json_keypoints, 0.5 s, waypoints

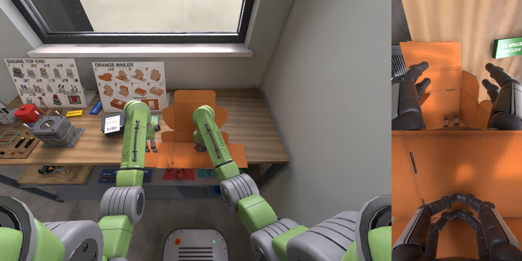R 537 -37 866, 2 -1 -100, 0 100 -1, 0, tips 18 -4 144, 18 5 144, -18 5 145, -18 -4 145. L 550 216 923, 19 0 -98, 98 -2 19, 109, tips 19 63 147, 18 -62 147, -18 -63 147, -18 63 147. Base. Head 0 52. Camera 105 1 1565, 62 0 -79, 0 -100 0
{"right": {"points": [533.9, -35.2, 985.7, 536.8, -46.5, 865.9, 536.8, -26.5, 865.7], "thumb": [18.2, -3.9, 144.2], "index": [18.4, 4.8, 144.4], "middle": [-18.4, 5.0, 145.1], "ring": [-18.4, -3.8, 145.2]}, "left": {"points": [527.7, 216.3, 1040.7, 613.7, 214.4, 935.1, 487.3, 217.3, 910.7], "thumb": [18.5, 62.6, 146.8], "index": [18.4, -62.3, 147.1], "middle": [-18.4, -62.9, 146.5], "ring": [-18.4, 62.5, 146.7]}, "base": [0.0, 0.0, 0.000], "head": [-0.002, 0.906]}

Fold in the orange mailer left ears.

{"right": {"points": [531.8, -36.5, 974.4, 534.5, -47.4, 854.5, 534.5, -27.4, 854.3], "thumb": [18.4, 27.4, 122.6], "index": [18.4, -38.2, 109.4], "middle": [-18.4, -38.6, 108.7], "ring": [-18.4, 39.5, 107.6]}, "left": {"points": [550.5, 183.8, 1005.5, 625.6, 182.0, 891.8, 497.0, 185.1, 880.2], "thumb": [18.5, 62.4, 146.7], "index": [18.4, -62.4, 147.0], "middle": [-18.4, -62.8, 146.4], "ring": [-18.4, 62.8, 146.7]}, "base": [0.0, 0.1, 0.000]}
